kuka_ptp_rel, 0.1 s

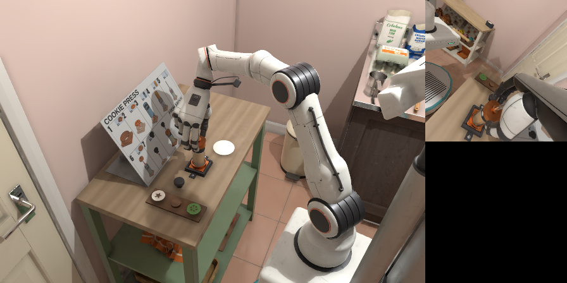R joints 25 32 80 -2 107 -162, 590 -127 143, 2 0 -100, -10 99 0, 53, tips 22 29 177, 34 103 178, 9 103 178, -14 57 94, -30 56 84. Torso joints 511. Base. Camera 28 691 1057, 38 -62 -68, -85 -52 0

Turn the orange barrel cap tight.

GRIP(35.8)
SET_thumb({thumb_x 0.6, thumb_y 10.1, thumb_z -2.4})
SET_index({index_x -0.5, index_y -3.8, index_z -0.9})
SET_middle({middle_x 0.0, middle_y -5.4, middle_z -1.4})
SET_ring({ring_x -0.5, ring_y 0.1, ring_z -2.2})
SET_little({little_x -0.3, little_y 0.1, little_z -1.7})
